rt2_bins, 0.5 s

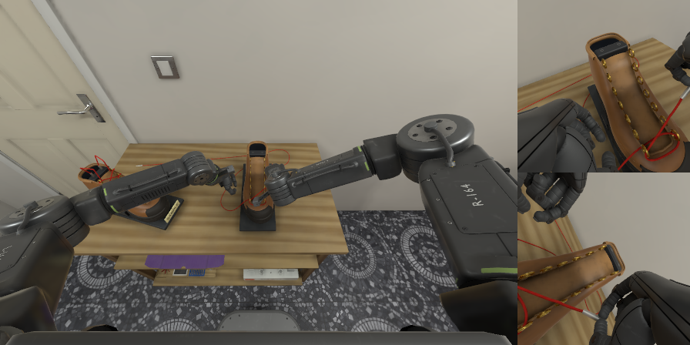R 539 -56 173, 27 -24 -93, 93 30 19, 0, tips 15 31 90, 17 43 92, 6 37 54, -9 36 48, -18 35 44. L 514 83 161, -23 -41 -88, -97 -2 26, 6, tips 15 -26 91, 15 -53 92, 6 -36 62, -8 -34 55, -17 -33 50. Base. Head 0 50. Camera 132 2 713, 64 0 -77, 0 -100 0

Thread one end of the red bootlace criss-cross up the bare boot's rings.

0 134 76 195 111 85 159 255 128 128 128 128 128 128 128 128 128 128 128 128 128 128 128 129 139 155 108 127 117 234 128 128 128 128 128 128 128 128 128 128 128 128 128 128 128 128 128 128 128 128
